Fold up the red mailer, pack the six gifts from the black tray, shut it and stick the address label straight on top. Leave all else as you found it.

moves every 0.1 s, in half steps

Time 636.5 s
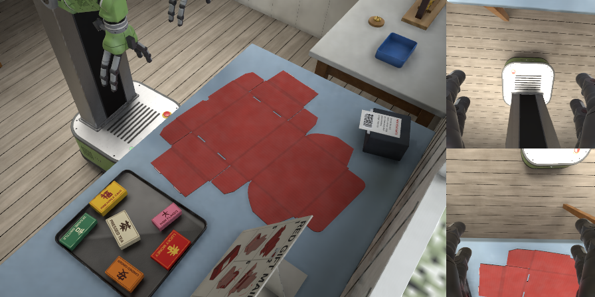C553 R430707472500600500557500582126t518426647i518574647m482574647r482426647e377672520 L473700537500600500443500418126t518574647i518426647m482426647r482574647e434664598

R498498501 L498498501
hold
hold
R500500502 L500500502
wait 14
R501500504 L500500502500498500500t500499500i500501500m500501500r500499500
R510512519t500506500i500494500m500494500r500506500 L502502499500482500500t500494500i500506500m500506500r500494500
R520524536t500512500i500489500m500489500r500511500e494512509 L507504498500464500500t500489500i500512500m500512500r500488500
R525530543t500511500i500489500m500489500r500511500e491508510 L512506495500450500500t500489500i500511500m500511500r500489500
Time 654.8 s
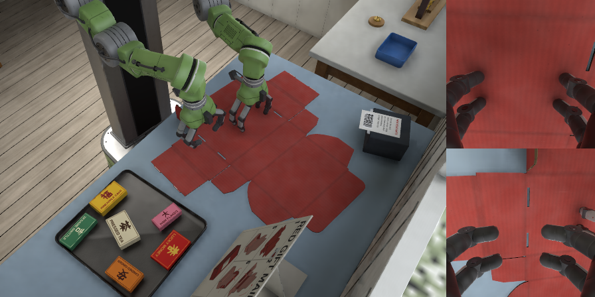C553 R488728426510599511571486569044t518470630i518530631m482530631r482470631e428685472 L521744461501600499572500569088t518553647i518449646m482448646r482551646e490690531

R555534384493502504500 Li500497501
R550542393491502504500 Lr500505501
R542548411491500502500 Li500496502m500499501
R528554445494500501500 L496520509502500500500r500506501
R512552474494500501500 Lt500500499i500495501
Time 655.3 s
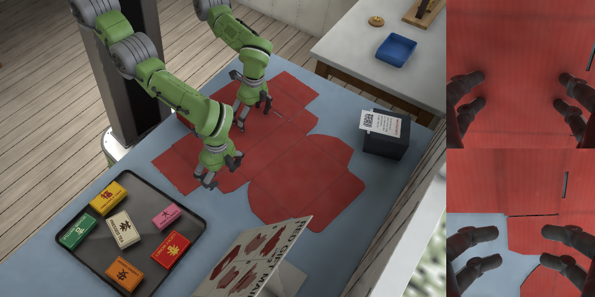C553 R498739401505600507572492569044t518470630i518530631m482530631r482470631e443678454 L521744461500600499572501569087t518553647i518449647m482447647r482551646e490690531

R504536493
R502514499 Li500494500r500506500
Li500493500m500501499r500507500
hold
R500502502 Li500493500
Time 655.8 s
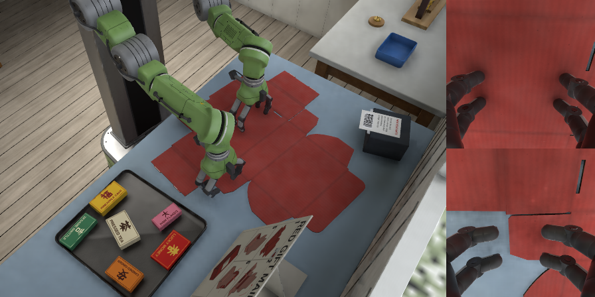C553 R499744400505600505572493569044t518470630i518530631m482530631r482470631e443679453 L521744461501600499572501569087t518553646i518449647m482448647r482551647e490690531

R500510502500502500500 Lt500500501i500492500r500508500
R501520502
R501524502 Li500491500r500509500
R501524504500502500500
R499514504 Li500490500
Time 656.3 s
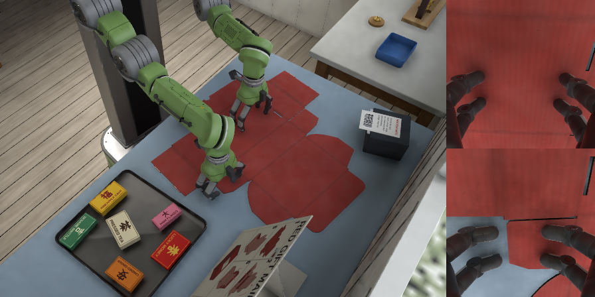C553 R499748400505600505573493568044t518470630i518530631m482530631r482470630e443680453 L521744461501600499572501569088t518553647i518449647m482448646r482552647e490690531

R501506504 Lr500509500
R504506507500500500500 Li500490500
R509506513 Lr500509500
R513506515t500501501r500500501 Li500490499
R513506515 Li500490499
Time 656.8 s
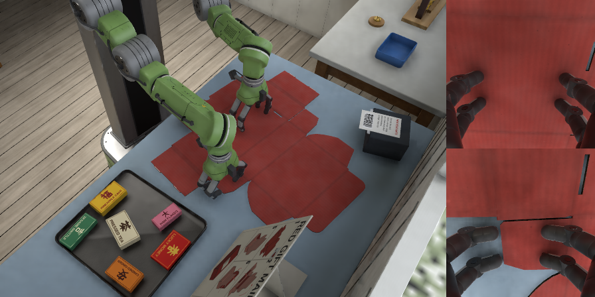C553 R501748402505600504573493568044t518470630i518529630m482529630r482470630e444680454 L521744461501600499572500569089t518553647i518448647m482448646r482553647e490690531

L498522510i500490499r500508499
R504506509
R502500507 Li500494500
R502494507 Li500495500
R502488507t500503500
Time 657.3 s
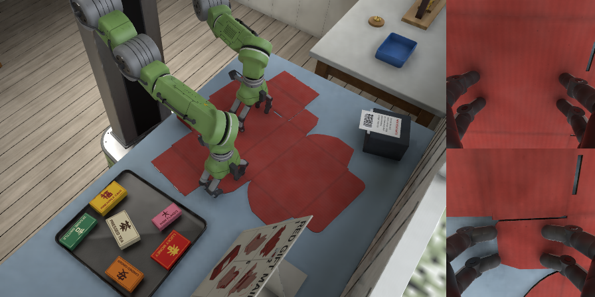C553 R501748402505600504573493568046t518468632i518530631m482530631r482469631e444680455 L521744461501600499572500569093t518553647i518444646m482447646r482557646e490690531

R502484507r500502500 Li500497501r500503500
R504482507t500505499r500503500 Lt500498500i500504501m500505501r500494501
R506480510 Lt500493500i500513501m500513501r500485501
R508478510t500506498 Lt500487500i500522501m500521500r500476501
R509476513r500504499 Lt500483500i500527500m500525499r500472500
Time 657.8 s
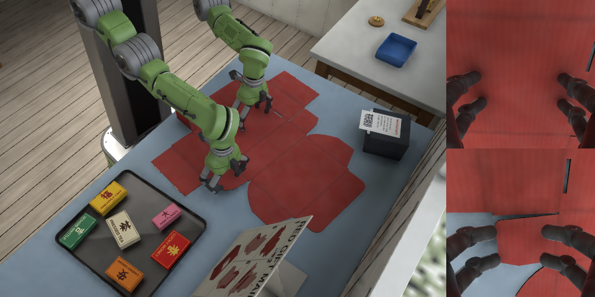C553 R502743403505600504573493568046t518468632i518530631m482530631r482468632e444679455 L521744461500600499572500569085t518548646i518447646m482453646r482553646e490690531

R511476515t500507497 Lt500489500i500521500m500516500r500479500
R513478515r500504498 Lt500499500i500512500m500500501r500489500
R513482515t500507497 Lt500505500i500504500m500490501r500500501
R510484509t500499500r500500499 Lt500507501i500500501m500488501r500505501
R505492505t500496501r500498500 Lt500508501i500498501m500487501r500508501
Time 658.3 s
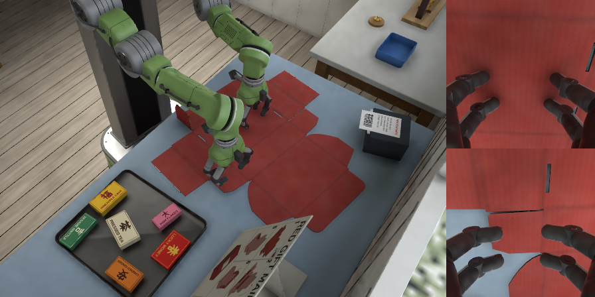C553 R504738406505600504573493568040t518474629i518530631m482530631r482472630e445678456 L521744461500600499572501569071t518543647i518455646m482464646r482538646e490690531

R501496502r500498501 Lt500506500i500497501m500488501r500510501
Lt500507500i500496501m500489500r500510501
Li500495501m500490500r500510501
R498502500 Lt500503500i500494501m500491500r500511501
R490512489 Lt500502500
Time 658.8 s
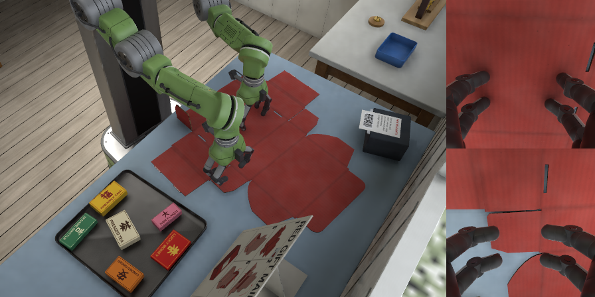C553 R504738406505600505573493568043t518471630i518530631m482530631r482470631e445678456 L521744461501600499572501569078t518550647i518455646m482452647r482540646e490690532

R480524481 Lm500497500
R473530475 Lr500512501
R473530475 Lt500501500i500493501
R483518484
hold
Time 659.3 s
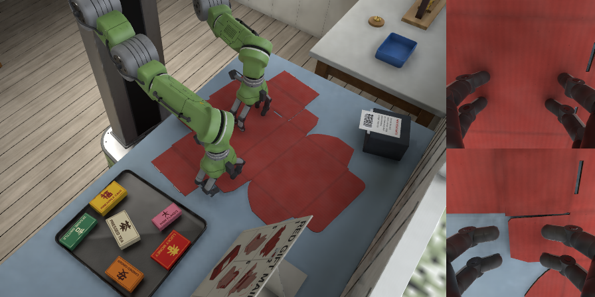C553 R498744400505600505573493568043t518470630i518530631m482530631r482470631e443679454 L521744461500600499572501569080t518552647i518456646m482449647r482540646e490690531

hold
Lm500499500
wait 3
R502500499
hold
hold
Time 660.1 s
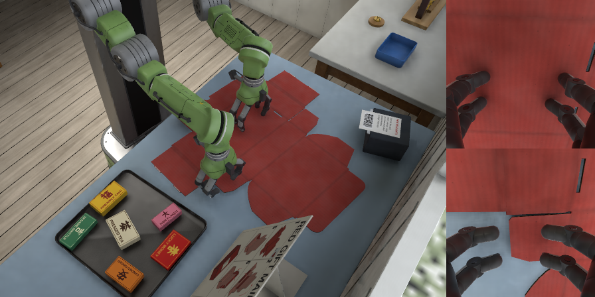C553 R499744400505600505573493568043t518470630i518530631m482530631r482470631e443679453 L521744461500600499572501569080t518552647i518456646m482448647r482540646e490690531

hold
R501510502
R503520503
R503526505
R503524505
R501516502
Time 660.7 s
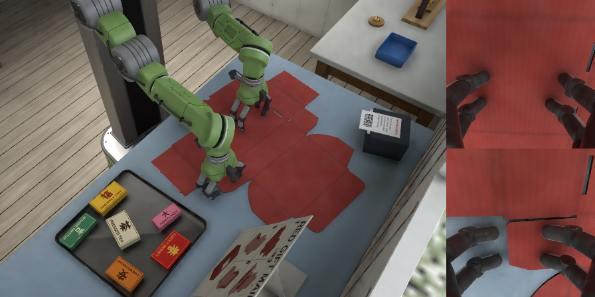C553 R499748400505600505573493568043t518470630i518530631m482530631r482470630e443680454 L521744461500600499572501569080t518552647i518456646m482448647r482540646e490690531

R501508502
R506508508 Li500492500
R511506513
R515506516t500500501
R513506515
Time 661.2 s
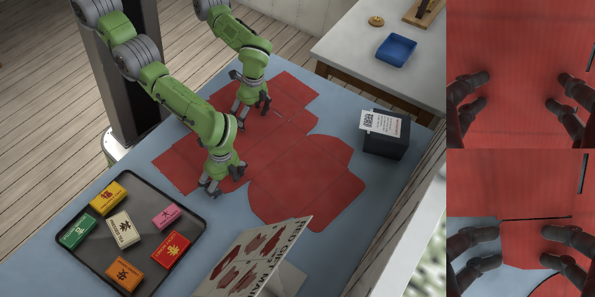C553 R501748402505600504573493568043t518470630i518529630m482529630r482470630e444680454 L521744461501600499572500569080t518552647i518456646m482448647r482540646e490690531

R509506513
hold
R504502509
R504494507t500504500
R504488507r500503500
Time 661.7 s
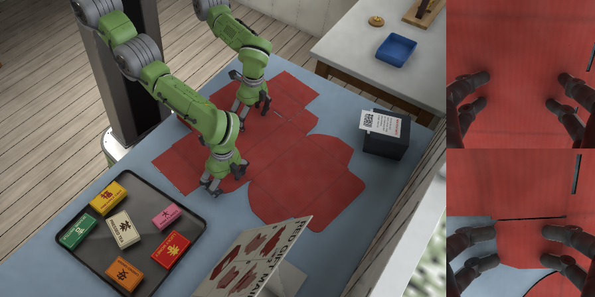C553 R502748403505600504573494568047t518467632i518530631m482530631r482468631e445680455 L521744461501600499572500569080t518552647i518456646m482449647r482541646e490690531

R504486507t500505499r500504500
R506482508t500506499
R508480510t500507498r500505499
R509478513
R509478513t500507498
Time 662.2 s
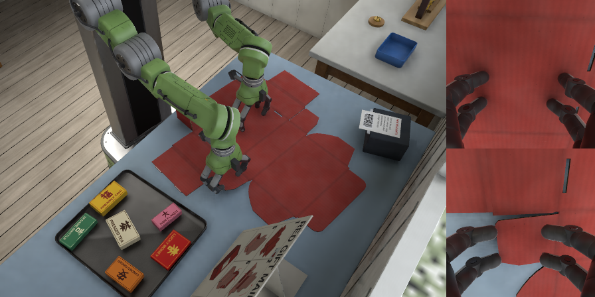C553 R502743403505600504573493568046t518468632i518530631m482530631r482469631e445679455 L521744461501600499572500569081t518552647i518455646m482449647r482542646e489690532

R511478515r500505499
R513480515t500507497
R513484515t500508497r500505498
R511486513t500505498r500503499
R507490506t500497501r500498500
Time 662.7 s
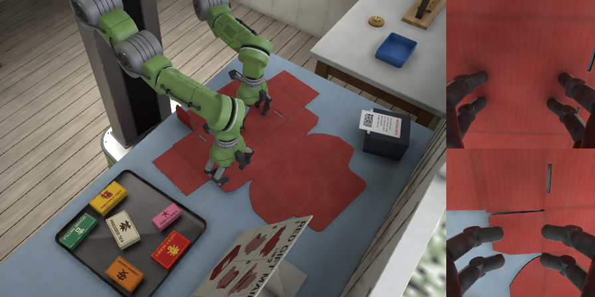C553 R505738406505600504573493568039t518475629i518530631m482530631r482473630e446678456 L521744461501600499572500569082t518552647i518453646m482448647r482542646e489690532

hold
Rt500496501
hold
R498500500r500499500
R488510491
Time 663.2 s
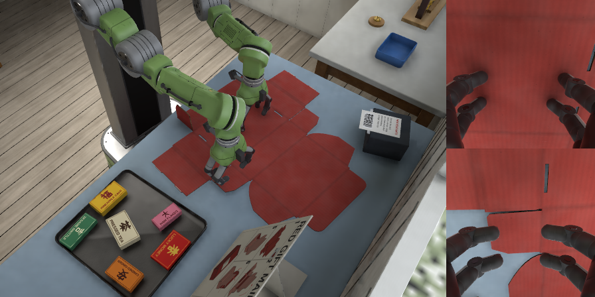C553 R505738406505600505573493568043t518471630i518530631m482530631r482471630e446678456 L521744461501600499572500569082t518552647i518453646m482448647r482542646e489690532

R478522480
R472530473
R474528473
R483518484
R495506495
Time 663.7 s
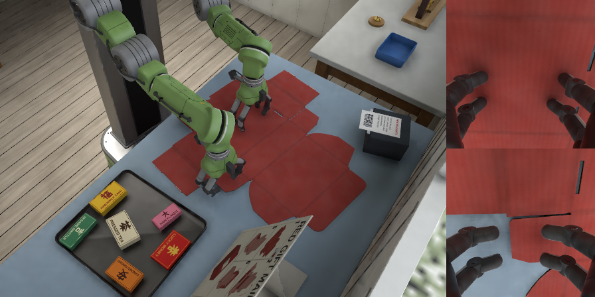C553 R499744400505600505573493568044t518470630i518530631m482530631r482471630e443679453 L521744461501600499572500569082t518552647i518454646m482448647r482543646e489690532

R500500500
hold
R500502502
R503510503
R505520503500498500500
R507524504
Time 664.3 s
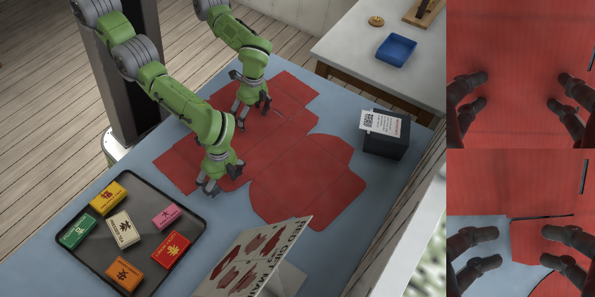C553 R499746400505600505573493568044t518470630i518530631m482530631r482471630e443680453 L521744461501600499572500569082t518552647i518454646m482448647r482543646e489690532

R505524503
R503516503
hold
R505506505
R510506511t500500501r500499501
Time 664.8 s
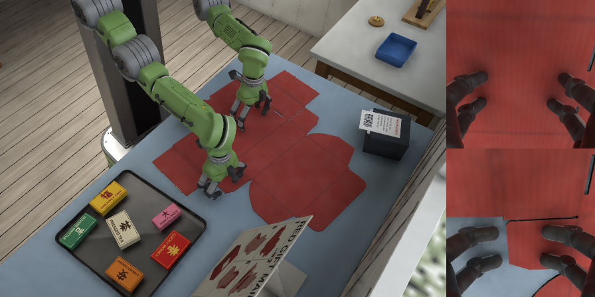C553 R500748401505600504572493569043t518470630i518529630m482529630r482471630e444680453 L521744461501600499572500569082t518552647i518454646m482448647r482543646e490690531

R513506513
R511506515
hold
Rr500500501
R502500507
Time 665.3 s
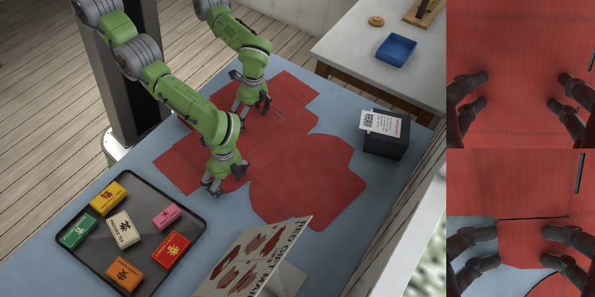C553 R502748402505600504572493569045t518469631i518530631m482530631r482469630e445680454 L521744461501600499572500569082t518552647i518454646m482448647r482543646e490690531

R502494507r500501501
R502488507t500502500
R502484507r500502500
R502482507t500504499
R504480507r500503499
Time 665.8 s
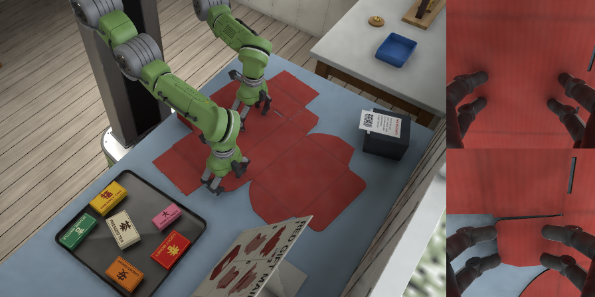C553 R502745403505600504572493569046t518468632i518530631m482530631r482469632e445679455 L521744461501600499572500569082t518552647i518454646m482448647r482543646e489690532

R508476508
R510474511t500505498
R511476513
R511478513r500503499
R513482513t500506498
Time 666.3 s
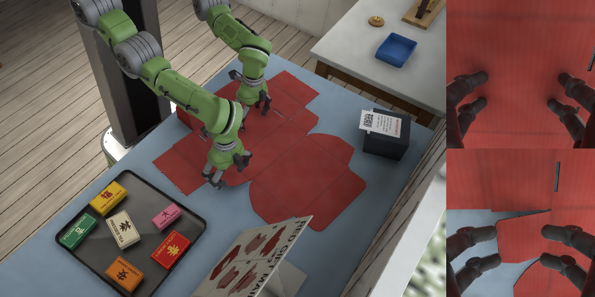C553 R504739404505600504572493569045t518468631i518530631m482530631r482469631e445678455 L521744461501600499572500569082t518552647i518454646m482449647r482543646e489690532

R513486513r500504499
hold
R505498505t500502500r500501500
Rt500498501r500498500
Rt500497501
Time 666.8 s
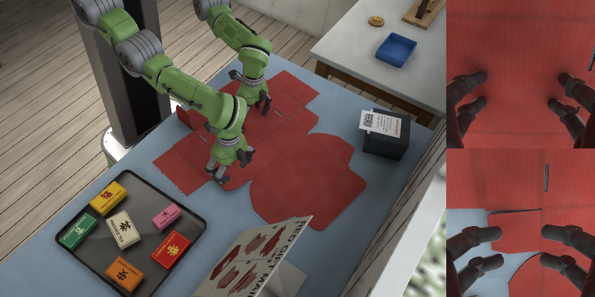C553 R505737406505600505572493569041t518473630i518530631m482530631r482472630e446678456 L521744461501600499572500569083t518552647i518452646m482448647r482544646e489690532

hold
Rt500498500
R495506497t500499500
R485518486
R475530477
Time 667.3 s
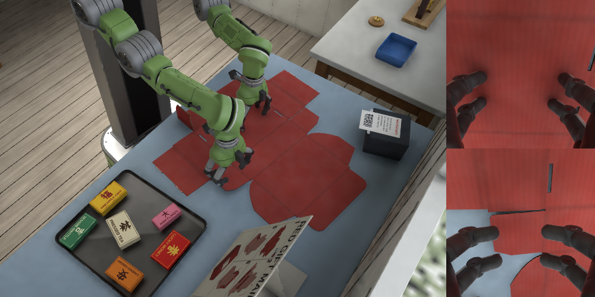C553 R504739405505600505572493569044t518470631i518530631m482530631r482470630e446678455 L521744461501600499572500569083t518552647i518452646m482448647r482544646e489690532

R474532473
R478526480
hold
hold
hold
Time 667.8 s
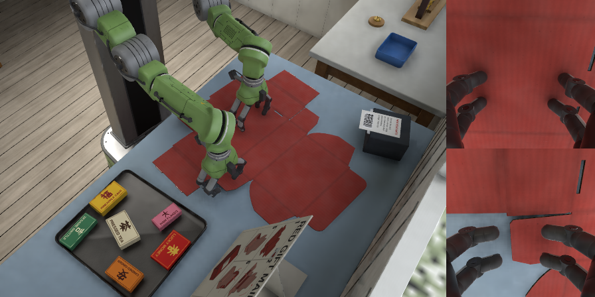C553 R500744400505600505572493569044t518470631i518530631m482530631r482470630e444679453 L521744461501600499572500569083t518552647i518452646m482448647r482544646e489690532

hold
L500522508
R500502500 L502522511
R502512500 L504522511
R503520503
R507524504 L504520509
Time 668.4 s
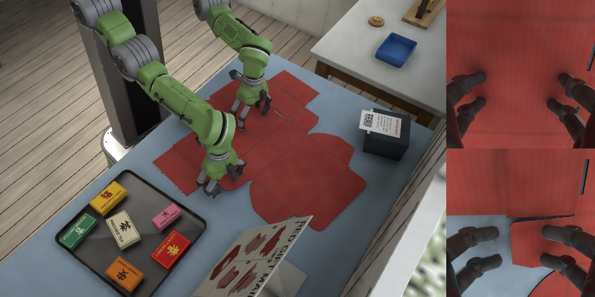C553 R500746400505600505572493569044t518470631i518530631m482530631r482470630e444679453 L522744461501600499572500569084t518552647i518451646m482447647r482542646e490690532

R507524504
R504516501
R501508502
R504506507
R511506513
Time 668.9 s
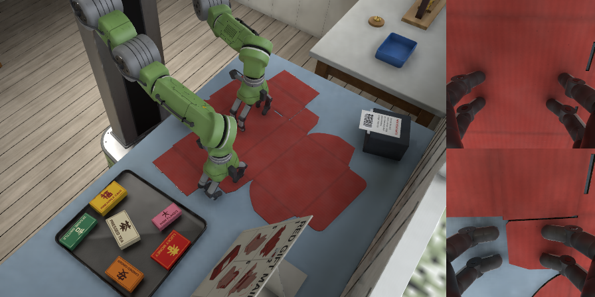C553 R501748401505600504572493569043t518470630i518530630m482529630r482470630e445679453 L522744461501600499572500569085t518552647i518450646m482447647r482542646e490690532

R515506516r500500501
R513506515t500500501
R510506511
R506506510
R504500507
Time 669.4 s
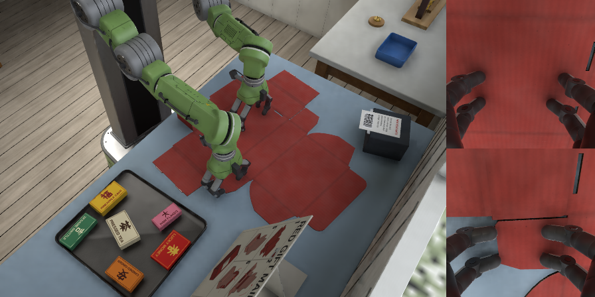C553 R503748403505600504572494569046t518468631i518530631m482530631r482469631e446679454 L522744461501600499572500569085t518552647i518451646m482447647r482542646e490690531

R504494507t500503501
R504488507t500504500
R504484507r500503500
R504482507
R506482510t500506498
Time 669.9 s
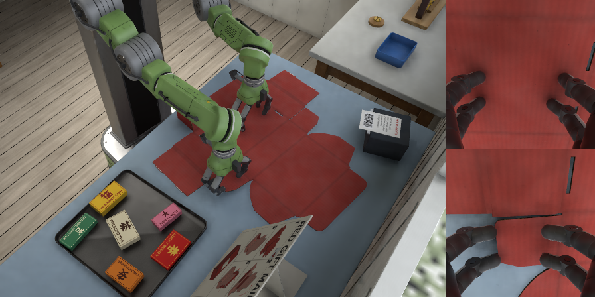C553 R503745403505600504572493569046t518468632i518530631m482530631r482468632e445679454 L522744461501600499572500569085t518552647i518451646m482447647r482542646e490690532

R509480513r500504499
R511478513t500506497
R511476513t500506497 Lt500499500i500498501m500502500r500508500
R511478513 Lt500501500i500496501m500499500r500510500
R511482513t500506498 Li500495501r500511500
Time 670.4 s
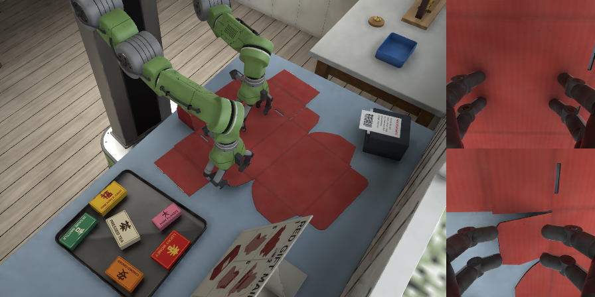C553 R505739404505600504572493569044t518470631i518530631m482530631r482471631e446678455 L522744461501600499572500569085t518552647i518451646m482448647r482546646e490690532

R511486513 Lr500513500
Li500493501r500513500
Rr500501500 Lr500513500
R503500505500500500500t500499501r500499500 Li500492501r500512500
Rt500496501 Li500492500r500512500
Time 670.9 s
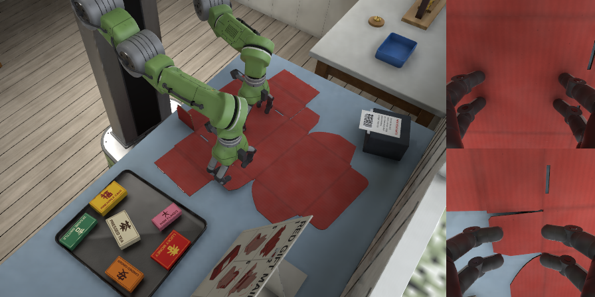C553 R506738406505600505572493569039t518474629i518530631m482530631r482472631e447678456 L522744462500600499572501569087t518553647i518450647m482447647r482551646e490690532

R496502499t500496501 Li500492500
R488512489r500499500
R478522478 Li500491500
R474528473
R473528475 Li500490500r500505500
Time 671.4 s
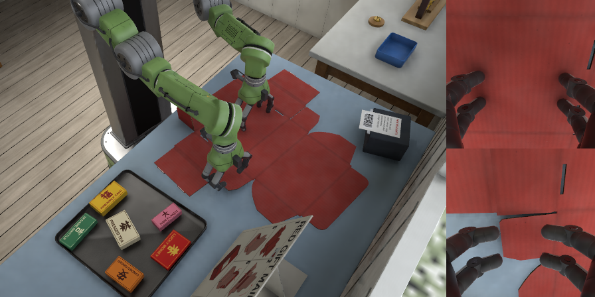C553 R502741403505600505572493569043t518471630i518530631m482530631r482470631e445679454 L522744462500600499572501569087t518553647i518449647m482447647r482557647e490690532

R483518484 Lr500504500
Li500489500r500503500
R500500500 Lr500502500
hold
R502500500t500497500i500502500m500502500r500498500 L496522507i500488500r500501500
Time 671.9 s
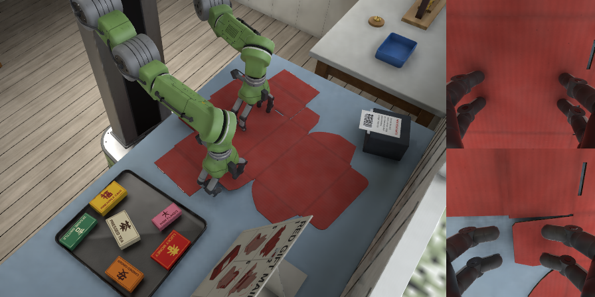C553 R500744401505600505572493569043t518471630i518530631m482530631r482470631e444679454 L523744462500600499572501569087t518553647i518449647m482447647r482556647e490690532

R511494505502498499500t500495503i500505503m500505503r500495503 Lt500500499i500488499r500501500
R520492511503496497500 Lr500500499
R517506508503498497500 Li500487499r500499500
R505526503
R500524502 Lt500501501r500499501
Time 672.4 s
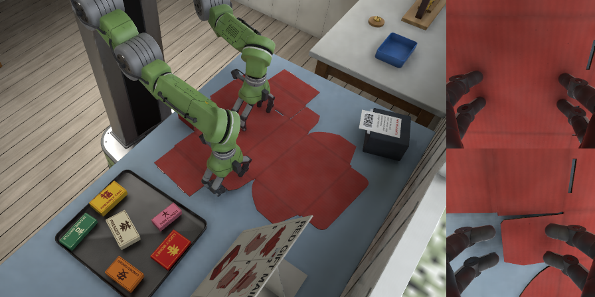C553 R503745402507600506571491570053t518466633i518534634m482534634r482466633e445679453 L523744462500600499572501569091t518552646i518446646m482447647r482556646e490690532

R505510505 Lr500498501
R510502509 Li500496499r500497501
R511500513 Li500507501
R510498511 Li500510501r500495502
R506494508t500501499 Lt500499501
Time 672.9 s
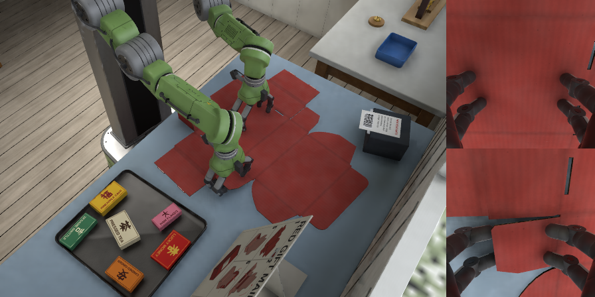C553 R505747404507600507571490570053t518465633i518534634m482534634r482465634e446679454 L522744461501600499572500569098t518554646i518440646m482448646r482556646e490690532

R503486503t500501500 Li500509501m500498501r500494501
R505476505t500500501 Lt501498500i500509501r500493501
R510462511 Li500510501
R513456513 Li500510501m500497501r500492501
R510470511 Lt500498500i500510501
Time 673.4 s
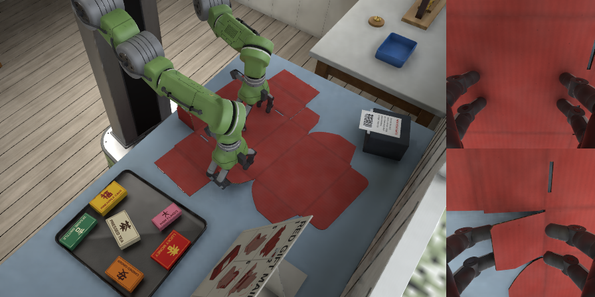C553 R507739406507600506571490570053t518466634i518534634m482534634r482465634e447678455 L522744462501600499572500569093t519553647i518444646m482448646r482556647e490690532

R505488505 Lr500491501
Rr500501500 Li500509501
Lr500491501
R503498503 Li500509501r500490501
R515482516
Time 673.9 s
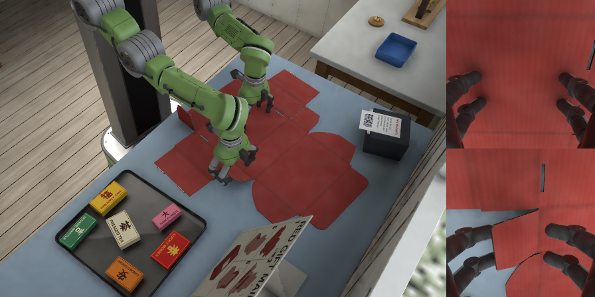C553 R508738407507600507571490570053t518465634i518534634m482534634r482465634e447677455 L523744462501600498572500569090t519553647i518446646m482448647r482555646e490691532

R530466530 Li500509501m500497500r500489501
R542466541
R545478546 Li500510501
R547492546 Lt499499500r500488500
R545504546t500501499 Lm500496500
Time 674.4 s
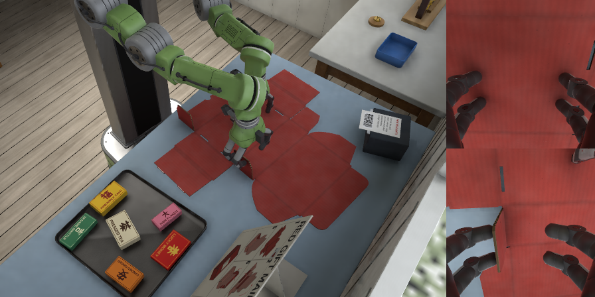C553 R519732417507600506571491570053t518465634i518534634m482534634r482465634e452675459 L522744462501600499572501569090t518553646i518446646m482448647r482553646e490690532

R541514543508500494500r500501500 Lr500488500
R538522540513500489500 Lr500491501
R531528532514500485500 Li500510501
R527532525514500485500 Lt500499501r500493502
R518534519 Lr500494502
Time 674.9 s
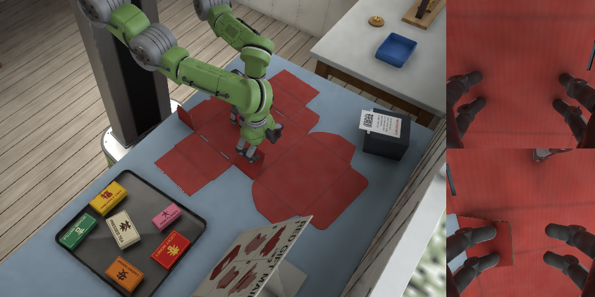C553 R528738426516597516570477568052t518466633i518534634m482534634r482466634e454676460 L522744462501600499572500570090t518553647i518447646m482447647r482550646e490690532

R511534513
R506526508500500498500 Li500510502r500494502
R505516503 Lr500495502
Lm500498500
R500496500r500499500 Lm500502500
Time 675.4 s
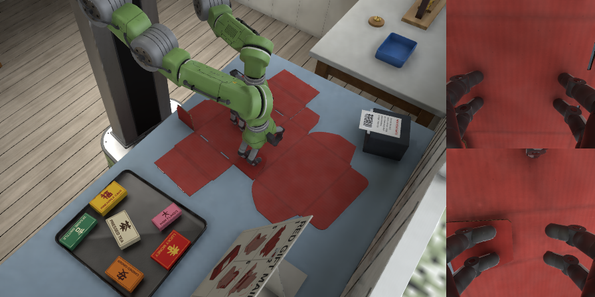C553 R529743427517597517569476568052t518466633i518534634m482534634r482466634e455677461 L522744461501600499572500570088t518552647i518448647m482444647r482551647e490690531

R497466497497500503500 Lt500501499m500503500r500495501
R490432498492500508500 L498520508t500498499i500507500r500495500
R468402505487500511500 L498506510t500492500i500509500m500506500r500492500
R441396515487500513500 L499488512501500502500t500489496i500512495m500511498r500488495
R413416528486500515500 L499468520t500491495i500513493m500512496r500488492
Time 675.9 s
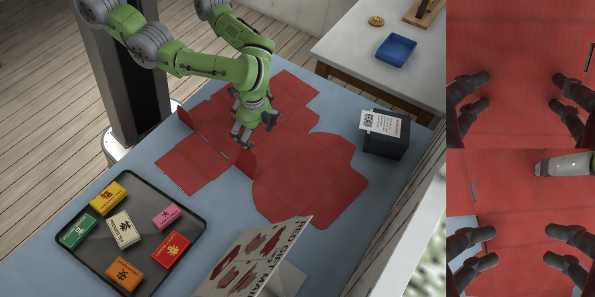C553 R521723428510599508571487569052t518466633i518535634m482534634r482465634e452677464 L522743463499600500572501570068t518542644i518458644m482454646r482542644e490690532

R396444539488500518500 L501450531498500501500t500494494i500511487m500512490r500488487
R402466540490500516500 L501460554t500494492i500510488m500513486r500490488
R427476532490498514500 L506476571500500502500t500490489i500503493m500510489r500496493
R461488517 L509492580500500502500i500503497m500503494r500497497
Re494480507 L511498583500500502500t500494498i500503499m500502500r500497499e490506533
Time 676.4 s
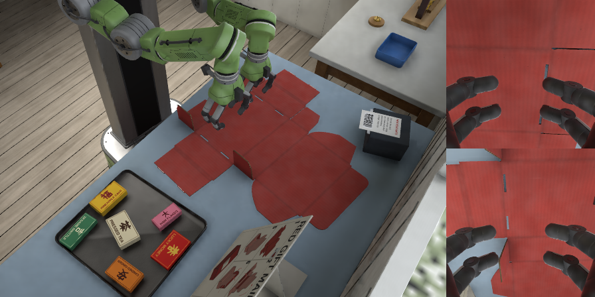C553 R502716435501600499571500570052t518466633i518535634m482534634r482465634e440679474 L524735478498600498572503570045t518530631i518469631m482469631r482530631e487690542

L511502583500500502500t500495503i500516494m500513495r500485494
L509502582t500505502i500501499m500501499r500500499
L506502586500498502500t500503499i500499500m500500499r500501500
L507500584500498502500t500501497i500493503m500494502r500507503
L506506578500500502500t500498497i500496501
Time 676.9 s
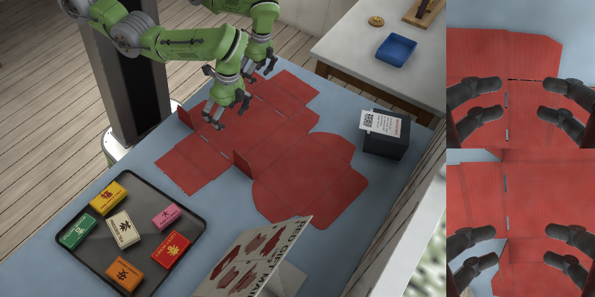C553 R503716435500600500571500570052t518466633i518535634m482534634r482465634e440677474 L527736499497600496571505570042t518530632i518472630m482472630r482528630e481693557

L506514567500500502500
L504526550
L504534536
L502536519500500500500
L500530508
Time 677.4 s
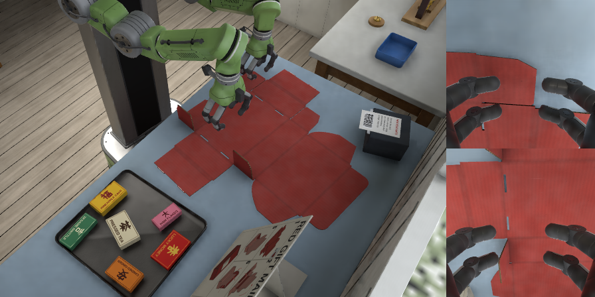C553 R503716435500600500571500570052t518466633i518535634m482534634r482465634e440677474 L528743509495600495571507570043t518530631i518470630m482471631r482529631e476695564

L499518504
L498506501500500500500
hold
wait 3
R496498501
hold
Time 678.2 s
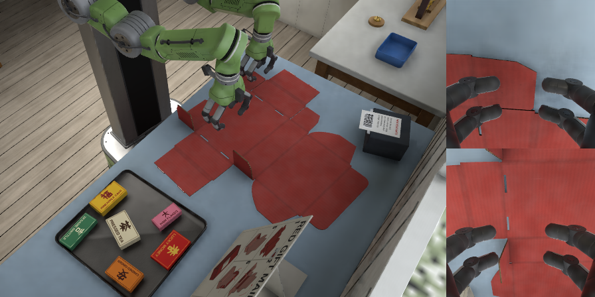C553 R502716435500600500571500570052t518466633i518535634m482534634r482465634e440677474 L528744509495600495571507570043t518530631i518470630m482471631r482529631e475696564

R496500501
hold
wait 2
R498498501t500498502i500502502m500502502r500499502
Rt500489508i500510508m500510508r500490508
Rt500475513i500524513m500524513r500476513
